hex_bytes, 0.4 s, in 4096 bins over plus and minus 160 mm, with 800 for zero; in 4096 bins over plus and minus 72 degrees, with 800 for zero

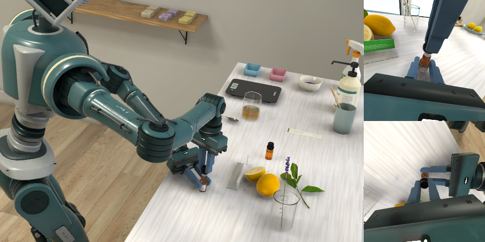R 143 907 1449, 0 100 0, -70 0 72, 19. L 141 967 1453, 58 31 -75, -80 0 -61, 26. Camera 994, 4 46 89, 100 -8 0

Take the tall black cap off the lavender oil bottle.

97969C92D800800800FFF7FE8047A280080080093F
